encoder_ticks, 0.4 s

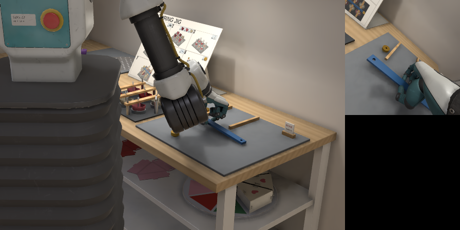R joints -16 24 103 -10 -67 63, 343 -423 823, 0 0 -100, 64 -76 0, 7, tips 18 31 107, 18 61 109, 7 45 63, -10 42 56, -22 42 51. Torso joints 438. Base. Camera -1097 -270 1447, 92 -2 -38, -1 -100 1
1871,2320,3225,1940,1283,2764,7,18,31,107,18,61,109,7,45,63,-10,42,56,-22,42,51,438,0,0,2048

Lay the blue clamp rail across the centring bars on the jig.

1943,2343,3267,1989,1193,2700,0,19,41,101,20,48,102,7,45,63,-11,42,57,-21,41,52,438,0,0,2048
